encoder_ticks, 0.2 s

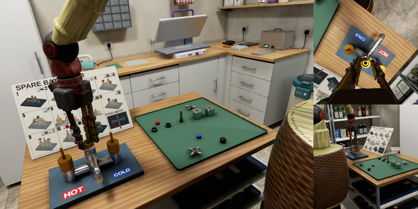R joints -42 37 28 69 0 47 -170, 545 462 143, 0 0 -100, -52 85 0, 33. Torso joints 371. Base. Camera -19 533 486, 78 -46 -42, -54 -84 -7
1572,2471,2361,2828,2048,2578,119,33,371,0,0,2048

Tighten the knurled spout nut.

1572,2471,2361,2828,2047,2578,118,1,371,0,0,2048
